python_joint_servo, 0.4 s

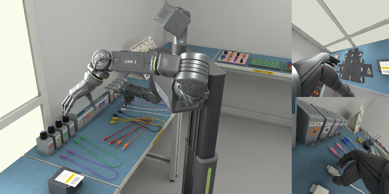R joints -11 19 60 72 -14 -63 72, 131 -688 826, 8 -5 -100, -53 -85 0, 30, tips 12 18 105, 20 61 105, 5 61 105, -8 34 56, -18 33 50. L joints -25 133 40 109 101 -58 50, 519 234 1348, 0 0 -100, -100 0 0, 81, tips 13 10 103, 18 -89 104, 3 -90 105, -11 -90 102, -24 -88 86. Torso joints 882. Base. Camera 580 1213 1896, -26 -85 -46, -96 29 1
right.servo_j([-0.189, 0.328, 1.044, 1.262, -0.244, -1.105, 1.249])
right.gripper.move(0.030)
right.move_thumb(0.012, 0.018, 0.105)
right.move_index(0.020, 0.061, 0.105)
right.move_middle(0.005, 0.061, 0.105)
right.move_ring(-0.008, 0.034, 0.056)
right.move_little(-0.018, 0.033, 0.050)
left.servo_j([-0.435, 2.324, 0.705, 1.895, 1.762, -1.014, 0.878])
left.gripper.move(0.081)
left.move_thumb(0.013, 0.010, 0.103)
left.move_index(0.018, -0.089, 0.104)
left.move_middle(0.003, -0.090, 0.105)
left.move_ring(-0.011, -0.090, 0.102)
left.move_little(-0.024, -0.088, 0.086)
torso.move(0.882)
base.move(0.000, 0.000, 0.000)

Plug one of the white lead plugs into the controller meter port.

right.servo_j([-0.169, 0.336, 1.033, 1.192, -0.267, -1.057, 1.274])
right.move_middle(0.005, 0.060, 0.105)
left.servo_j([-0.436, 2.325, 0.705, 1.894, 1.763, -1.014, 0.878])
